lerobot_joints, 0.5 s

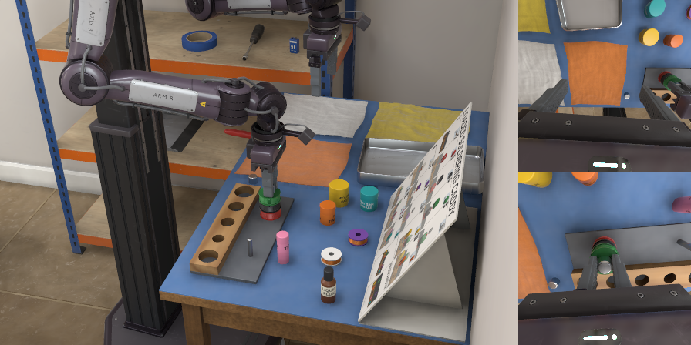R joints -17 12 -22 100 -19 -79 38, 308 -121 863, 0 0 -100, 8 -100 0, 21. L joints -12 -1 -17 118 -13 -107 29, 359 107 1024, 0 0 -100, 0 -100 0, 110. Torso joints 945. Base. Camera 809 -1360 1755, -33 78 -54, 93 37 -4
{"right_j1.pos": -17.5, "right_j2.pos": 11.7, "right_j3.pos": -21.7, "right_j4.pos": 99.8, "right_j5.pos": -19.1, "right_j6.pos": -78.5, "right_j7.pos": 38.2, "right_grip.pos": 19, "left_j1.pos": -11.8, "left_j2.pos": -0.5, "left_j3.pos": -16.7, "left_j4.pos": 117.8, "left_j5.pos": -13.2, "left_j6.pos": -107.1, "left_j7.pos": 29.0, "left_grip.pos": 100, "t1.pos": 945.3, "forward.pos": 0.0, "left.pos": 0.0, "turn_left.pos": 0.0}

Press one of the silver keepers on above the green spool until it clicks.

{"right_j1.pos": -17.7, "right_j2.pos": 11.7, "right_j3.pos": -21.7, "right_j4.pos": 99.9, "right_j5.pos": -19.1, "right_j6.pos": -78.5, "right_j7.pos": 38.2, "right_grip.pos": 0, "left_j1.pos": -11.8, "left_j2.pos": -0.6, "left_j3.pos": -16.7, "left_j4.pos": 117.9, "left_j5.pos": -13.2, "left_j6.pos": -107.2, "left_j7.pos": 28.9, "left_grip.pos": 100, "t1.pos": 944.6, "forward.pos": -0.1, "left.pos": -0.1, "turn_left.pos": 0.0}
